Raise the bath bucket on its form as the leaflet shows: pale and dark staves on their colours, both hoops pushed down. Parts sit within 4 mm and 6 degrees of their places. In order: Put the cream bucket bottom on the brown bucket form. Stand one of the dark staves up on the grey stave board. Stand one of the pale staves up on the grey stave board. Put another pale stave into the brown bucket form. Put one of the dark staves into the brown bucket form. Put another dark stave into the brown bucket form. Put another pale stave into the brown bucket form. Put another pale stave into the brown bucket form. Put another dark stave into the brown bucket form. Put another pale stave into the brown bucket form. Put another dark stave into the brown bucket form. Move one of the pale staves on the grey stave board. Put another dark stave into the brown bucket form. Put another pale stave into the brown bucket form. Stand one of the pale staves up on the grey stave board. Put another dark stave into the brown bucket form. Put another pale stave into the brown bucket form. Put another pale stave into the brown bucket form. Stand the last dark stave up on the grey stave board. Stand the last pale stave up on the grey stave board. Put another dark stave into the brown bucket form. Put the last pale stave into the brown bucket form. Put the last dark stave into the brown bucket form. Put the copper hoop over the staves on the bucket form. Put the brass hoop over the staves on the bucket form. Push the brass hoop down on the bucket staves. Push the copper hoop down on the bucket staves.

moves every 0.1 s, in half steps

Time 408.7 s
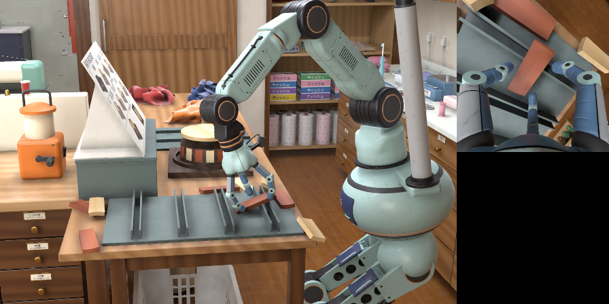C518 R516645614535593507520500402072t500456647i538522647m462522647e549536654

R504510501
R502510502
R502508502
R502506500
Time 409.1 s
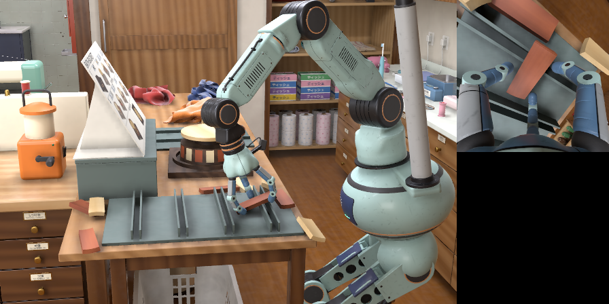C518 R516647614535593507520500402072t500456647i538522647m462522647e549536654

R502506500
R502506500
R502506502
R502506502
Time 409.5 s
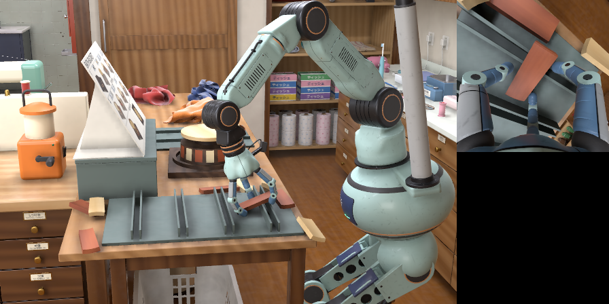C518 R517648614535593507520500402072t500456647i538522647m462522647e548536653

R500500500
hold
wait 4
R500500500
Rt500506500i495497500m505497500
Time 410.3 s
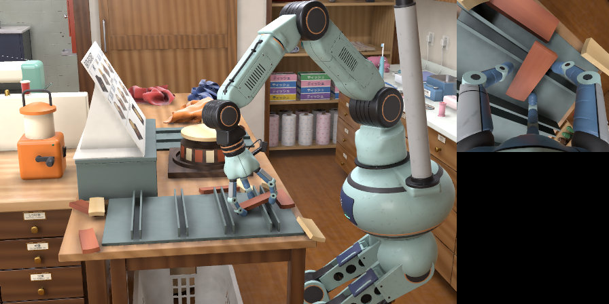C518 R517648614535593507520500402072t500456647i538522647m462522647e548536654

Rt500512500i489494500m510494500
Rt500512500m510494500
Rt500504499i495497499m505497499
R500498500t500507498i491495497m509495497
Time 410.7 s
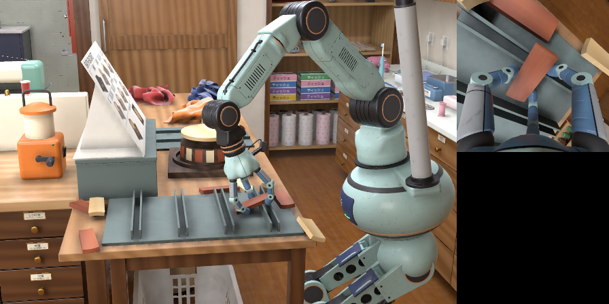C518 R517648614535593507520500402051t500466647i529517646m471517646e548536653

Rt500509497i489493496m511493496
hold
Rt500510497i493494498m507494498
Rt500510497i495494498m506495498
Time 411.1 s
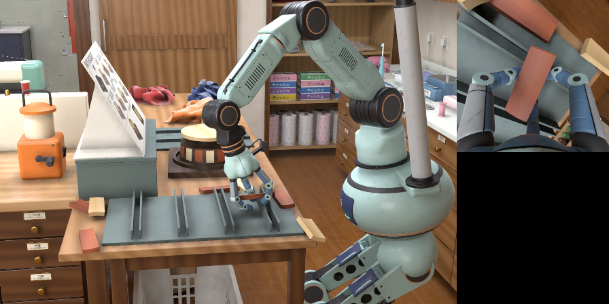C518 R517648614535593507520500402032t500474644i520512644m481512643e548536654

Rt500506499i497497499m503498500
Rt500501501i499499501m500500501
Ri501501502m498501502
Rt500495502i506503502m494503502
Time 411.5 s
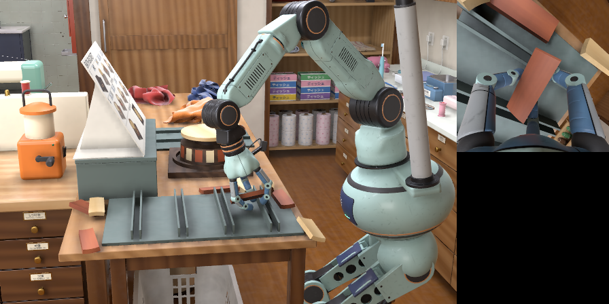C518 R517648614535593507520500402028t500476645i518510644m481511644e548536654

Rt500486502i514508503m486507503
Rt500481502i519511503m482510502
Ri515509501m485508501
Rt500492500m491505500
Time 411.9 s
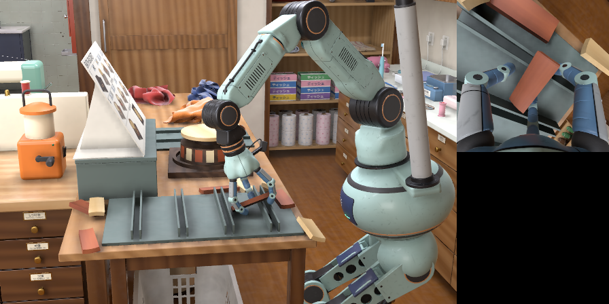C518 R517648614535593507520500402067t500458647i536521647m464521647e548536654

hold
Ri502501500
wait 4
R500498500
hold
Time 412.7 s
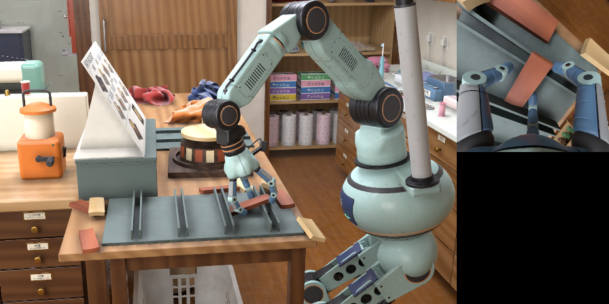C518 R517648614535593507520500402072t500456647i538522646m462522647e549536654

R498496500
R496490499
R494486499
R496486499
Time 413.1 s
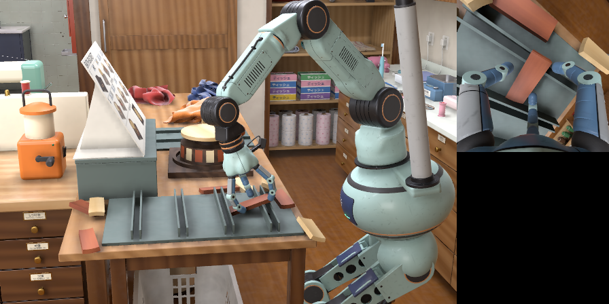C518 R516645614535593507520500402072t500456647i538522646m462522647e549536654

R496490499
hold
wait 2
R502500500
R506500497
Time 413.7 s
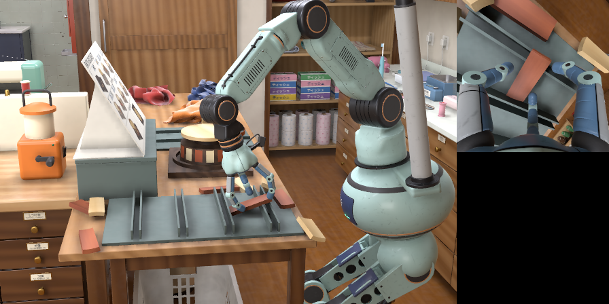C518 R516645614535593507520500402072t500456647i538522646m462522647e549536654

R507502497
R507504497
R506504497
R504506497
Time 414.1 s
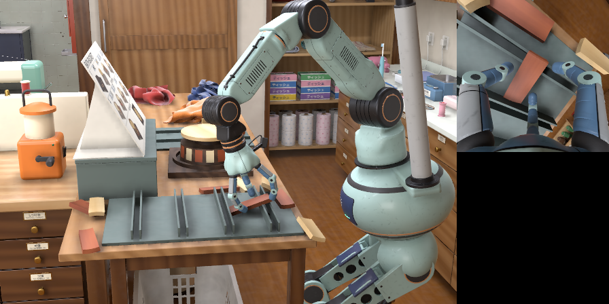C518 R517645613535593507520500402072t500456647i538522646m462522647e549535654

R502506500
R502506502
R502506502
R502506500
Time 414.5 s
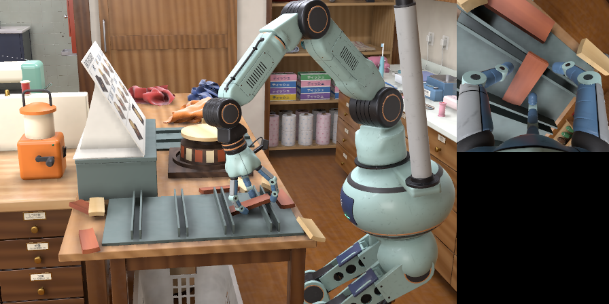C518 R517646613535593507520500402072t500456647i538522646m462522647e549536653

R502506500
R502506500
R502504502
R502504502
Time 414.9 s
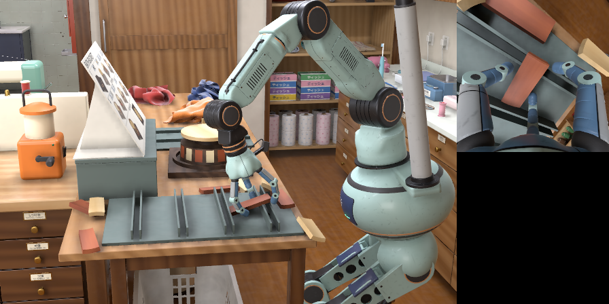C518 R518648613535593507520500402072t500456647i538522646m462522647e549536653

R502504500
hold
hold
hold
R500496500
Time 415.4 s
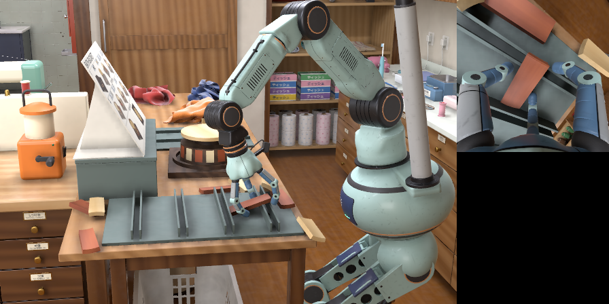C518 R518648613535593507520500402072t500456647i538522646m462522647e549536653

R500492500t500506500i495497500m505497500
R500492500t500512500i490494500m510494500
Rt500512500i490494500m510494500
Rt500504499i496497499m505498499
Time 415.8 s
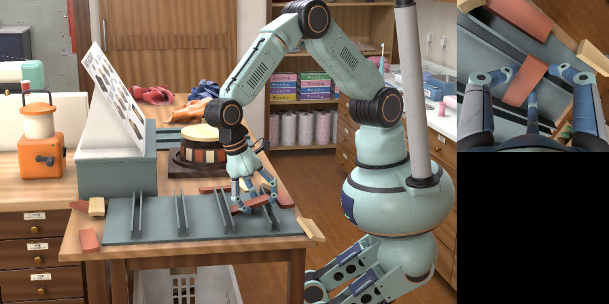C518 R518647613535593507520500402054t500466647i531518647m470517647e549535653

Rt500506498i492495498m508496498
Rt500509497i490493496m510494496
Ri490494497
Rt500510497i492494497m508494497
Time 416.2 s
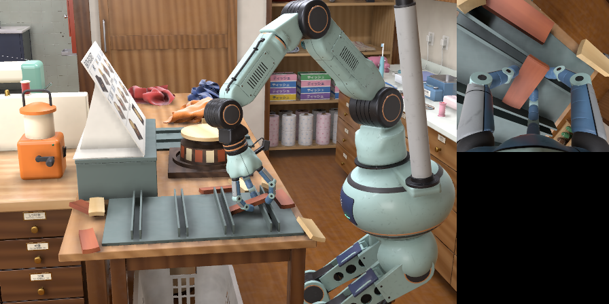C518 R518647613535593507520500402042t500467646i523515644m478516644e549536653

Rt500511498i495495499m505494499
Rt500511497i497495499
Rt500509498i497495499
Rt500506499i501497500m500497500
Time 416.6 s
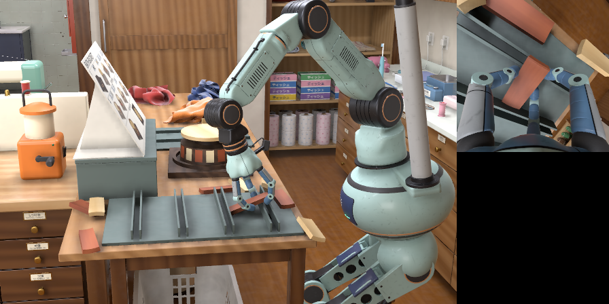C518 R518647613535593507520500402039t500468646i521515645m480515645e549536653

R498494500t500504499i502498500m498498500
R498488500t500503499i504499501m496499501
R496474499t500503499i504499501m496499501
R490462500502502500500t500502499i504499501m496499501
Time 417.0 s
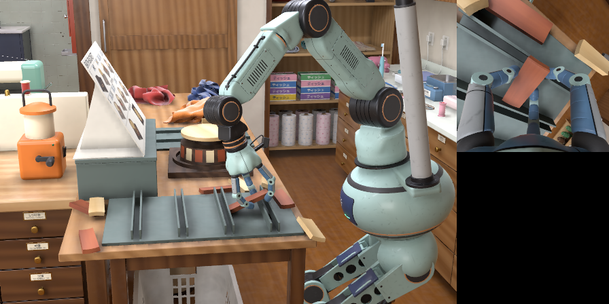C518 R518644613535593507520500402043t500468646i524516645m477516646e550534654

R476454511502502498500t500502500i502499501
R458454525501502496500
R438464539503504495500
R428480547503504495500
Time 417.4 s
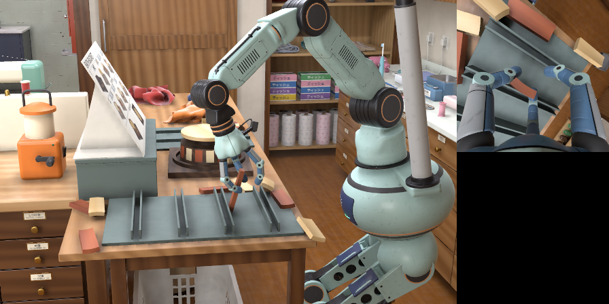C518 R509634618538592508518501402044t500470646i526515646m475515646e548535657

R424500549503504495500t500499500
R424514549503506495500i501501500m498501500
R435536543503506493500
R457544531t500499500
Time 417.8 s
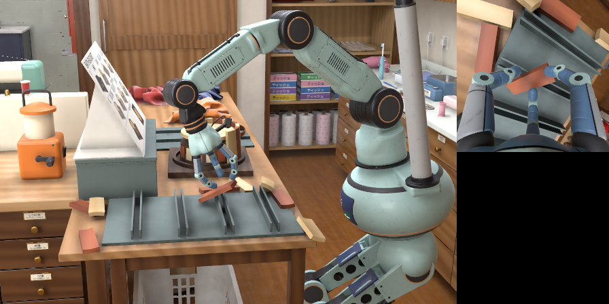C518 R494637628542590507514502401045t500469646i526515646m473516646e538544659

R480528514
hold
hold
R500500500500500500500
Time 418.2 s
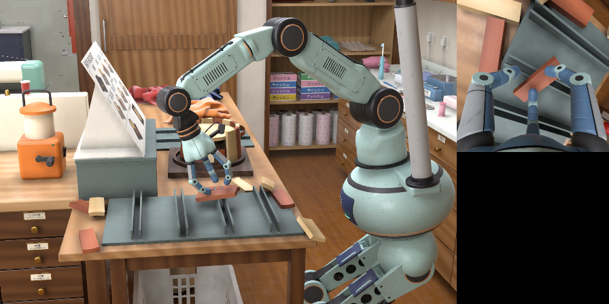C518 R491641630542590508514502401047t500469646i527516646m473516646e536547659

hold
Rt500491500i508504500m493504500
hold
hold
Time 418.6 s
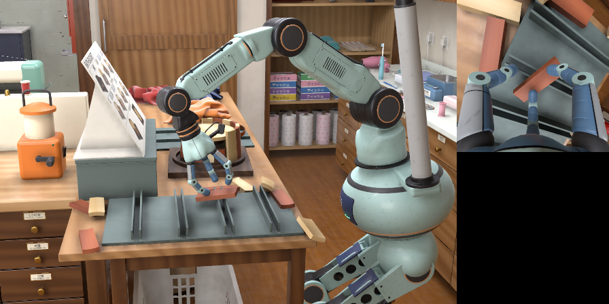C518 R491641630543590508514502401058t500462646i532518647m468519646e536547659

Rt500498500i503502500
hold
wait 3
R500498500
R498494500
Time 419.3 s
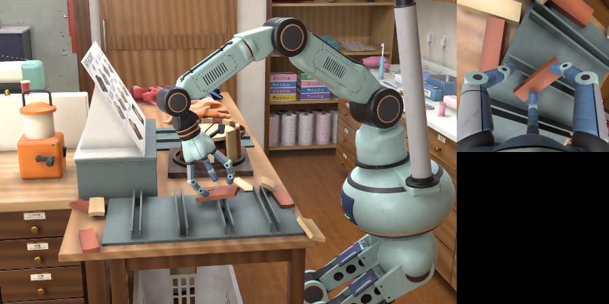C518 R491641630543590508514502401064t500460646i535520647m466520646e536547659

R494488499
R487476498
R483466497
R481460498
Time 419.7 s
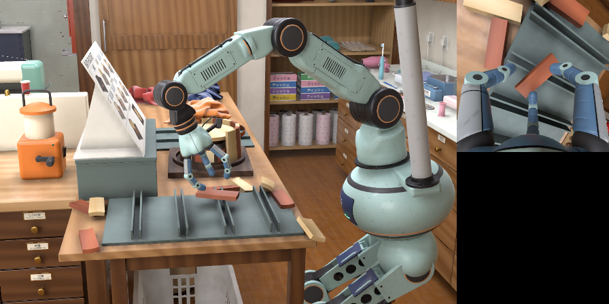C518 R489636630543590508514502401064t500460646i535520647m466520646e536547659

R484462499
R487474498
R493486497
R498494498
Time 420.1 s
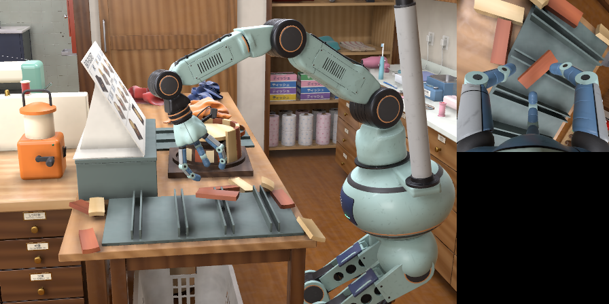C518 R486630630543590508514502401064t500460646i535520647m466520646e535548659

hold
hold
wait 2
R500500500500516502500t500491500i507504500m492504500
R502500498501534504500t500480500i518510500m482510500
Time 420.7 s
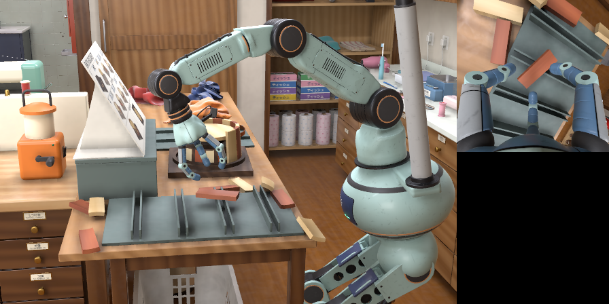C518 R486630629542590506509502400067t500458646i536521647m464521646e535548660

R504502497501552506500t500470500i527516500m473515500
R505502495502566508500t500472501i528516500m472516500
R505502493504574509500t500483500
R505502493504574509500t500491500
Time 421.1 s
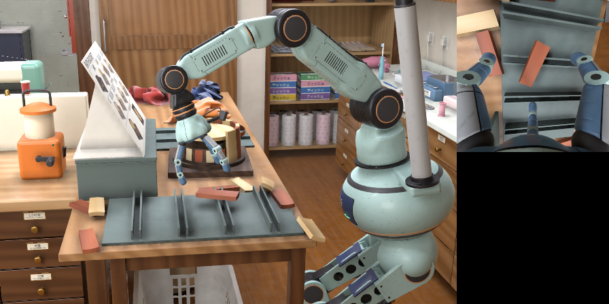C518 R487630628536593490464504407137t500425647i567539647m433538647e539541665

R507502493505572507500t500494499
R507500493505574505500
R505500493507572505500t500499500
R505502493507572505500t500501500
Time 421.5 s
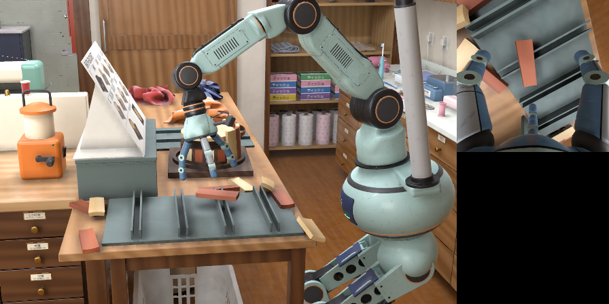C518 R487631626522595478420505440142t500419647i569540647m431540646e546533668

R506502491509572504500
R506502491509572502500
R506502489508572500500
R504502491508572498500
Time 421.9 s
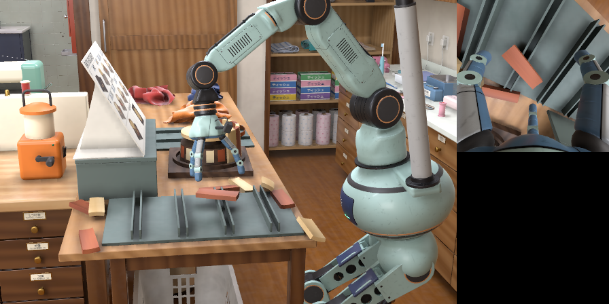C518 R488631624508597476401506490142t500420647i569540647m431540647e552527669

R504502491510572498500
R506502491509572496500
R506502489507572495500
R504502489505572495500
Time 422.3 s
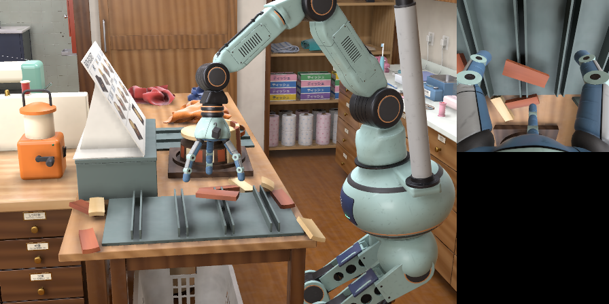C518 R489632622499598481410508543142t500420647i569540647m431540647e556525668

R504502489507572493500
R504504491507574493500
R504504489505574493500
R504502489502574491500
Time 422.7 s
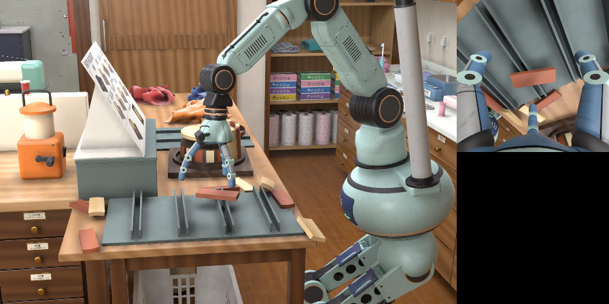C518 R490633620496599487446508584142t500420647i569540647m431540647e556525666

R504502491500572490500
R504504491500572490500
R502504491500572490500
R502504491498568492500
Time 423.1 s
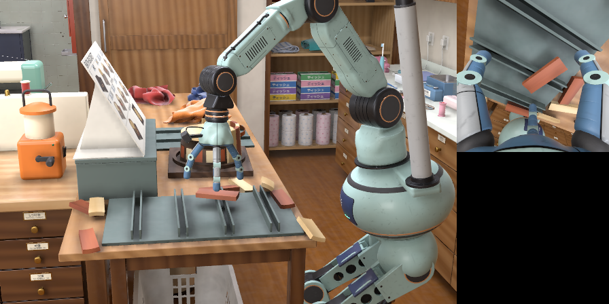C518 R491633618497599490498510599142t500420647i569540647m431540647e556526664

R503506493499548494500
R504506497499526496500
R502506498500512498500
R500506500
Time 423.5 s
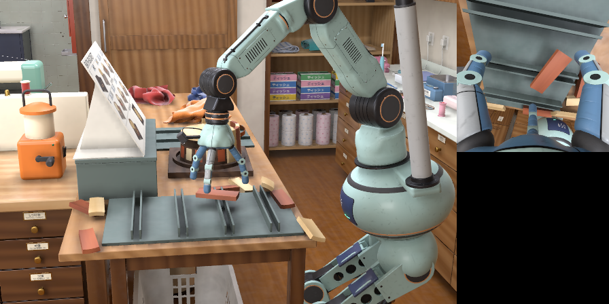C518 R491634617498599490523510597142t500420647i569540647m431540647e555527664

hold
hold
hold
R498510500
R496522503
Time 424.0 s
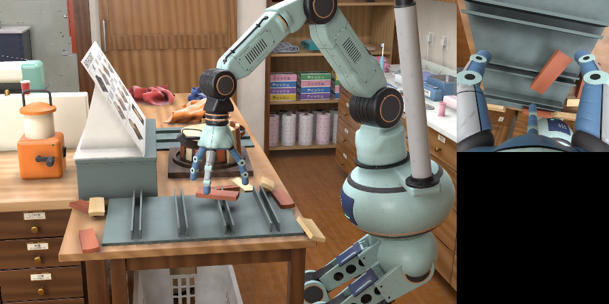C518 R491636617498599490523510597142t500420647i569540647m431540647e555527663

R494530503
R496532503
R498528502
R498524502
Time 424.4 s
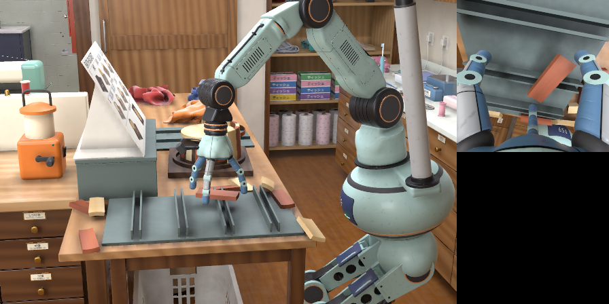C518 R490642618498599490523510597142t500420647i569540647m431540647e552530662

R500518500
R500512500
hold
R500502500
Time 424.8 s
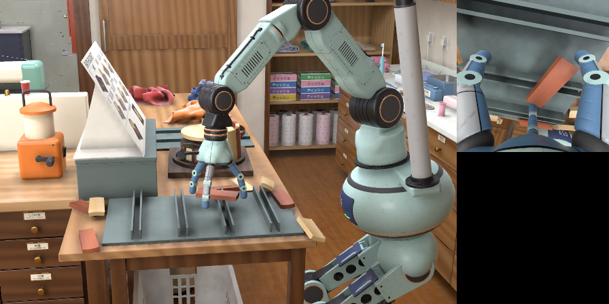C518 R490645618498599490523510597142t500420647i569540647m431540647e551531662

Rt500506500i495498500m505497500
Rt500512500i490494500m511494500
Rt500511500i491495500m510494500
Rt500508500i492495500m504498500
Rt500499501i499500501
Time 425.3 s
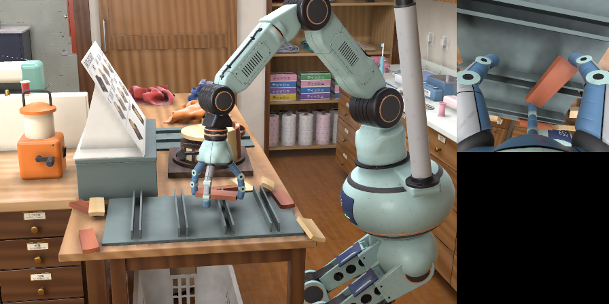C518 R490645618498599490523510597123t500433647i562534647m438534646e551531662

Ri494498502m507497502
Rt500501501i489495502m513494502
Rt500506501i486493502m515492502
Ri486494502
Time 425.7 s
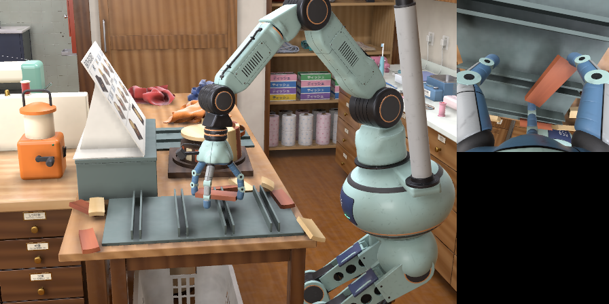C518 R490645618498599490523510597120t500434648i561532647m440531647e551531662

Rt500503501
hold
hold
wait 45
R500494500
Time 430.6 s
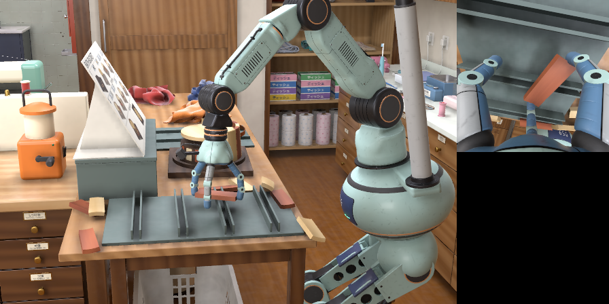C518 R490645618498599490523510597117t500436649i561530648m439530647e551531662

R500484500
R500468500500498500500
R500460502500494500500
R499468506500476502500
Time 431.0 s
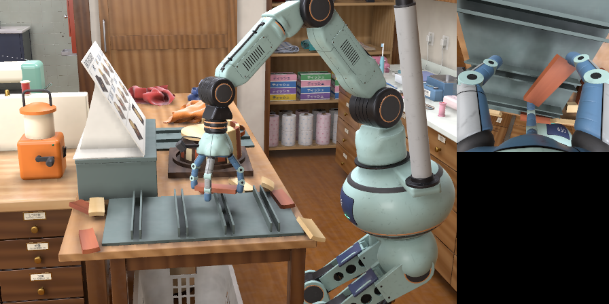C518 R490639618498599490521510597117t500436649i561530648m439530647e553528663

R500482508499456504500
R500494510499442506500
R500502512499436506500
R498504513499432506500
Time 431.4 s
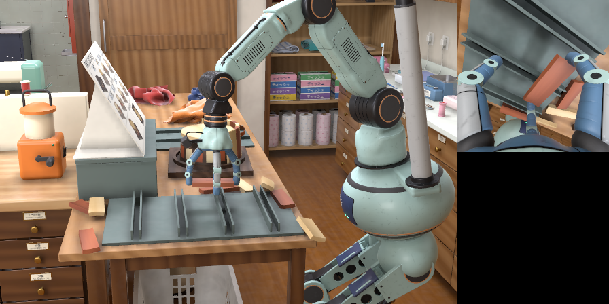C518 R490637620498599488481511598117t500436649i561530648m439529647e554527665

R499504515497432507500
R501504514497432505500
R501502514495432505500
R498502513495432505500
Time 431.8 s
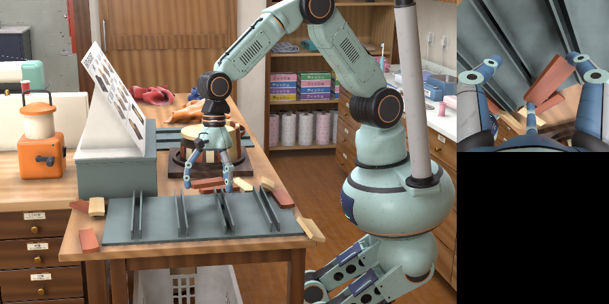C518 R490638623501599485435512575117t500436649i561530648m439529647e554527667

R498504513494432503500
R498504513494432503500
R498504513494432503500
R499504515494434501500
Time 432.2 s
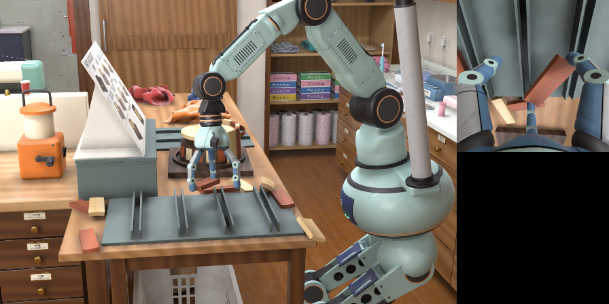C518 R490638625506598482407512533117t500436649i561530648m439529647e552528668

R498504513494432499500
R498504513494432499500
R498504513494434499500
R498502513494434499500
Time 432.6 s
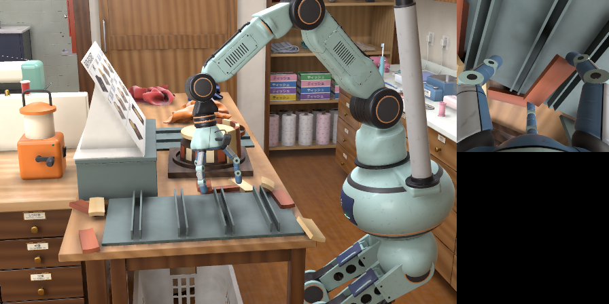C518 R490639628516597483402513483117t500436649i561530648m439529647e548531668

R498502511495432497500
R498504511495432497500
R498504511495432497500
R498504513497432494500
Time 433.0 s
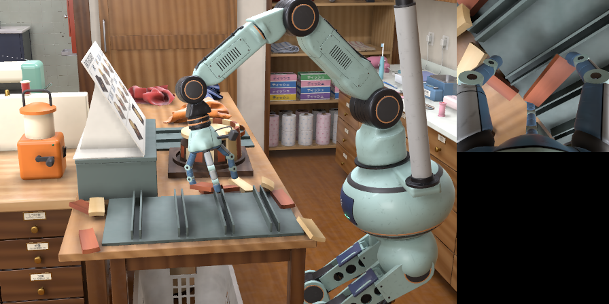C518 R490640631525596489424513437117t500436649i561530648m439529647e544535667

R498504513497432494500
R498504511497432494500
R500504508499436494500
R499508506501452496500
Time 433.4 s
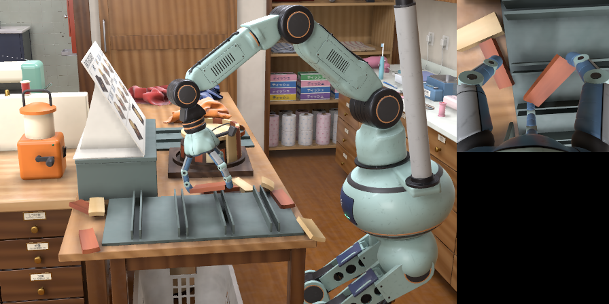C518 R490640634532595501464513408117t500436649i561530648m439529647e540540664

R501512504502470498500
R500510502500486498500
R500508502
R500506500
